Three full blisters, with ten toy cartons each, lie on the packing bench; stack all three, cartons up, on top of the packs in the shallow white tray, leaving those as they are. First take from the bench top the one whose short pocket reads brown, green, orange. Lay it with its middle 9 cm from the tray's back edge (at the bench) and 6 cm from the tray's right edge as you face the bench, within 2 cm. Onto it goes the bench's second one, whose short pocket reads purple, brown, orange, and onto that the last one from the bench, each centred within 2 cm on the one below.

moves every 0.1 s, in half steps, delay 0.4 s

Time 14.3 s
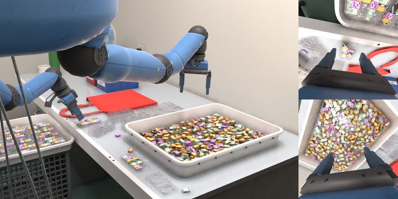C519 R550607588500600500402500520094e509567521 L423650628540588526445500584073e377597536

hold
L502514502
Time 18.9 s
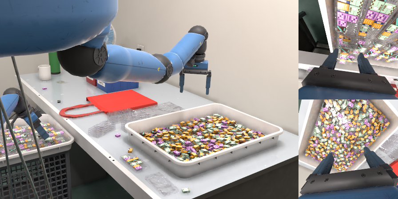C519 R550607588500600500402500520094e509567521 L386666607541587528444500583061e359620511

L500528500500500500500
L500522500
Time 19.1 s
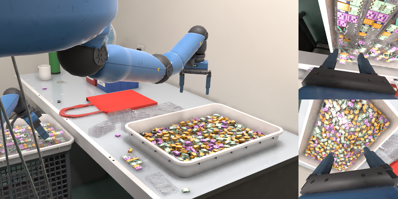C519 R550607588500600500402500520094e509567521 L386667607541587528444500583061e360620511

L500514500500500500510
L500506500500500500508
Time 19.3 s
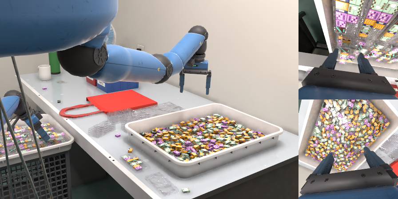C519 R550607588500600500402500520094e509567521 L387670608542586528445500583061e359620511

hold
hold
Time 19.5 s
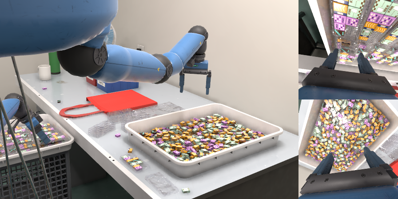C519 R550607588500600500402500520094e509567521 L387673608542586528445500583061e360620511

L500500498
hold
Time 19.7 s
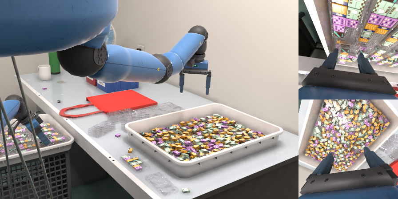C519 R550607588500600500402500520094e509567521 L387674608542586528445500583061e360620511

hold
hold
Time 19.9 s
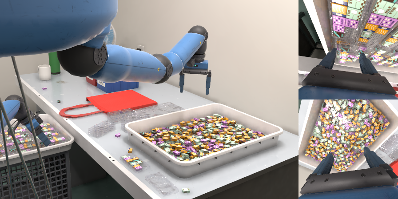C519 R550607588500600500402500520094e509567521 L387674608542586528445500583069e360620511

hold
hold
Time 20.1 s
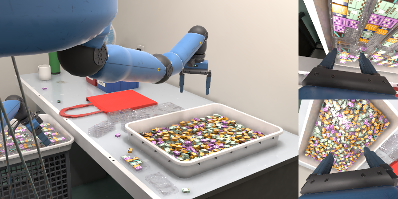C519 R550607588500600500402500520094e509567521 L387674607542586528445500583069e360620511

L502484500
L506468497500502500500
L528458481500512502500
L553454464498522504500
L568460452497530506500
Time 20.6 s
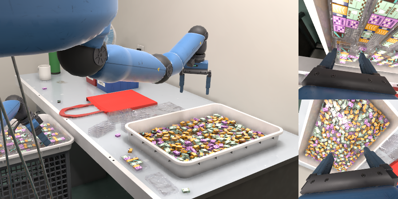C519 R550607588500600500402500520094e509567521 L387674607542586528445500583069e360620511

L579470445497534508500
L583474443497536508500
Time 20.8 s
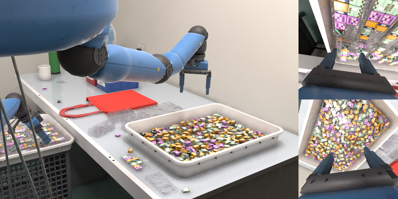C519 R550607588500600500402500520094e509567521 L388670607542586527446500584069e360620511

L581476445497536508503
L581476445497536508500
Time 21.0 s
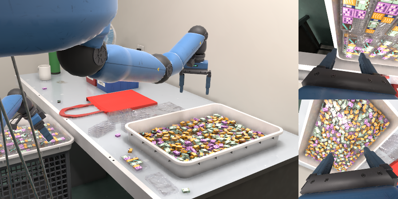C519 R550607588500600500402500520094e509567521 L395664602543587522455500589069e363621510

L581476445497536506500
L579478445499534506500
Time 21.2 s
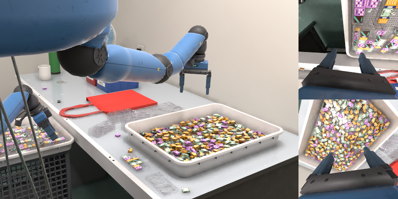C519 R550607588500600500402500520094e509567521 L404662596543589516467499594069e366621509

L579482445499534508500
L581484447499536508500
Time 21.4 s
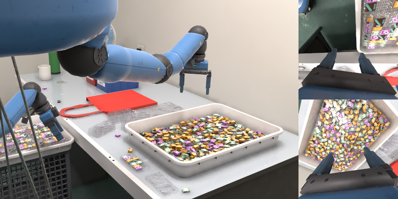C519 R550607588500600500402500520094e509567521 L413659590541591509480499598069e370621508

L579486447501536506500
L579488445501536506500
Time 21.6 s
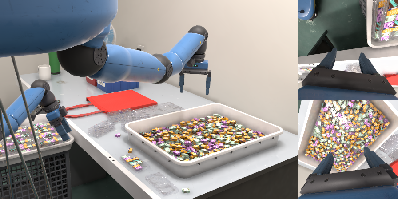C519 R550607588500600500402500520094e509567521 L422656584540592503494499600072e373620508

L579488447501534508500
L578488449501534508500
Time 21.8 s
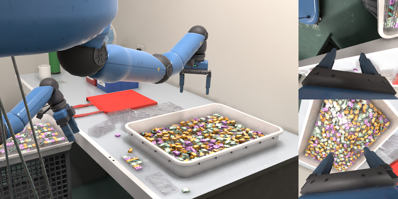C519 R550607588500600500402500520094e509567521 L431655577537593498507500600072e378619508

L579492447503534506500
L579492447503534506500
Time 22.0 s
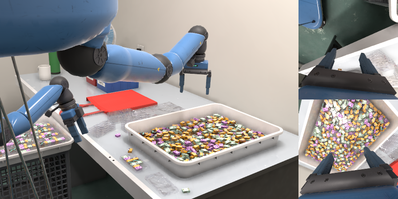C519 R550607588500600500402500520094e509567521 L442653570533594492525499597072e382618508

L578492449503536506503
L578494449504536504500
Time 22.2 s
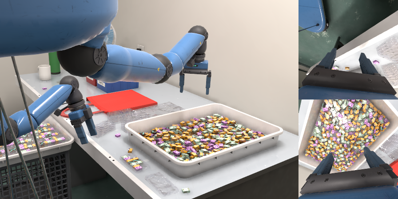C519 R550607588500600500402500520094e509567521 L451652564528595489537500593072e388616508

L577496449505534505500
L577496449505534505500
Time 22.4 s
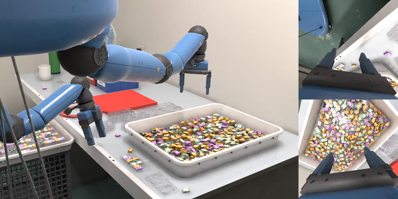C519 R550607588500600500402500520094e509567521 L459651558524596487549500587072e394614508

L576496451505534505500
L565496457505528505500
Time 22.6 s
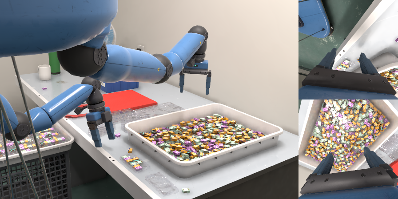C519 R550607588500600500402500520094e509567521 L466651554521597485558500581072e400611508

L552496466504522502500
L535498478502516500500
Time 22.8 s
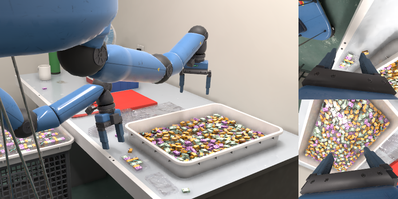C519 R550607588500600500402500520094e509567521 L475650548517597485569500573075e406607507

L520498486502510500500
L509498493
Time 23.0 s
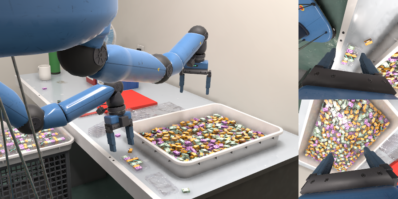C519 R550607588500600500402500520094e509567521 L483650543513598485577500563075e412603505

hold
L500500500
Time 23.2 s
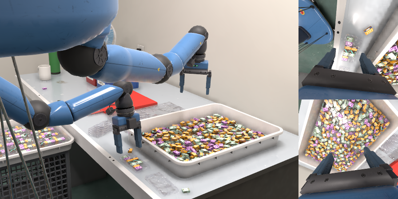C519 R550607588500600500402500520094e509567521 L488650539510598485582500557075e416600505

hold
hold
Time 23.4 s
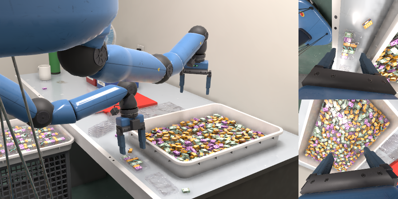C519 R550607588500600500402500520094e509567521 L490650538510598485584500555075e417599505

L500514500
L500530502
L500542502500498500500
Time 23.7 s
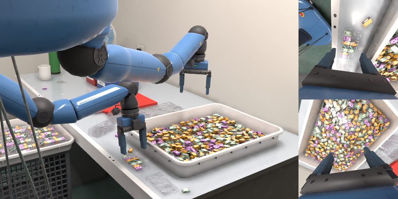C519 R550607588500600500402500520094e509567521 L490650538510598486584500555075e417599505

L500546502
L500538500
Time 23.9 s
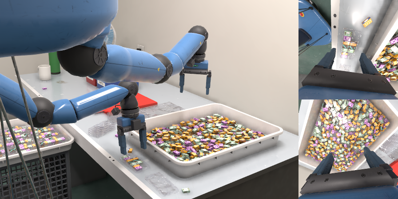C519 R550607588500600500402500520094e509567521 L490652538510598485584500555075e417599505

L500524500
L500510500
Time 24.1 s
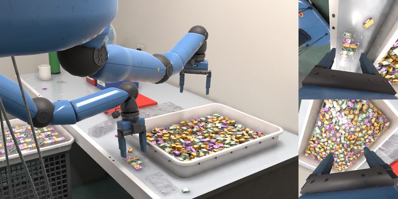C519 R550607588500600500402500520094e509567521 L490657538510598485583500555075e417599505

hold
hold
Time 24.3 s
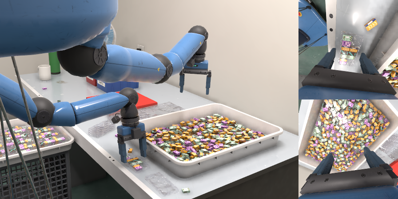C519 R550607588500600500402500520094e509567521 L490660539510598485583500556075e417599505

L500500500500500500479
hold
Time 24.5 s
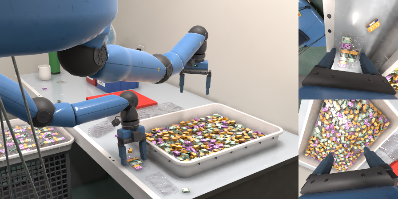C519 R550607588500600500402500520094e509567521 L490662539510598485583500556075e417599505

hold
hold
hold
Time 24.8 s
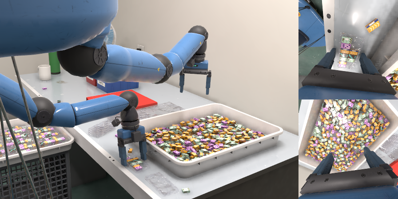C519 R550607588500600500402500520094e509567521 L490662539510598486583500556075e417599505

hold
L498498498500500500492
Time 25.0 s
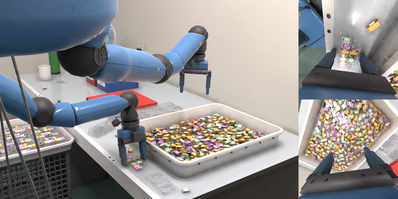C519 R550607588500600500402500520094e509567521 L490662539510598485583500556062e417599505

hold
hold
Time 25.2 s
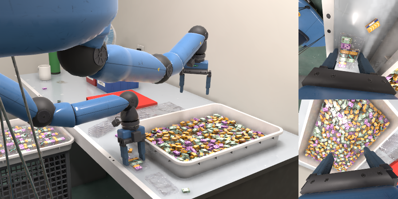C519 R550607588500600500402500520094e509567521 L490662539510598485583500556061e417599505

hold
hold
L500490500
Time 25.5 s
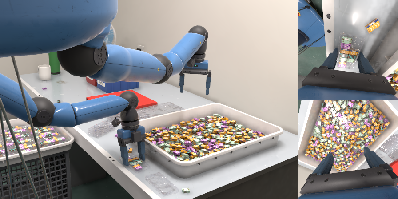C519 R550607588500600500402500520094e509567521 L490662538510598485583500556061e417600505

L500482500
L500476500
L498474500
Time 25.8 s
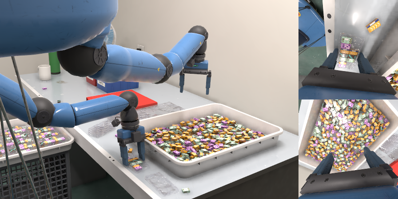C519 R550607588500600500402500520094e509567521 L490662538510598485583500556061e417600505

L494472503500496500500
L483476504500494500500
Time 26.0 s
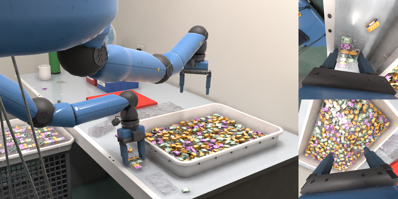C519 R550607588500600500402500520094e509567521 L490660539510598486583500556061e416600505

L469482508500488500500
L450490512500482500500
